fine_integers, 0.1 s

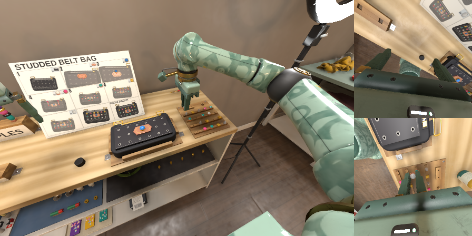R 549 -213 956, 0 0 -100, 100 0 0, 14. L 563 308 1020, 0 0 -100, 35 -94 0, 110. Base. Camera 184 -30 1281, 67 -27 -70, -37 -93 0
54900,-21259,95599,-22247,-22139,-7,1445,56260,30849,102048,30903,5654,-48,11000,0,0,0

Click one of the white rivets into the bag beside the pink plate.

54361,-15745,95738,-22222,-22130,-65,744,56258,30864,102052,30897,5652,-49,11000,3,3,-1
